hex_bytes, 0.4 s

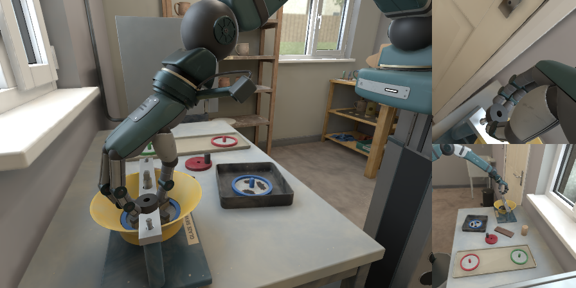R -94 184 270, 1 100 1, -84 1 -54, 23, tips 15 28 124, 24 66 125, 7 65 125. Camera 1198, 0 36 93, 100 1 0

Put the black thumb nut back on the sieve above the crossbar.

80180F8207EF804819EAF800800800800800800800800800
